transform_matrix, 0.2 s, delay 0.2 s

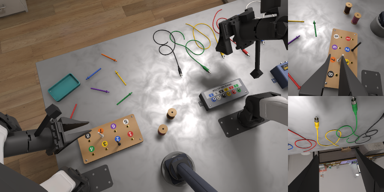R 304 -313 105, 64 13 -76, -18 98 3, 75. L 200 211 108, 0 -76 -65, -100 0 0, 22. Camera 29 104 667, 34 -14 -93, -36 -93 1
right matrix: -0.749 -0.175 0.639 0.304 -0.117 0.984 0.134 -0.313 -0.652 0.026 -0.758 0.105; gripper: 0.075
left matrix: 0.000 -1.000 -0.003 0.200 -0.648 0.002 -0.762 0.211 0.762 0.002 -0.648 0.108; gripper: 0.022

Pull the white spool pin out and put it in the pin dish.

left matrix: -0.043 -0.998 -0.045 0.183 -0.662 0.062 -0.747 0.197 0.748 -0.002 -0.663 0.077
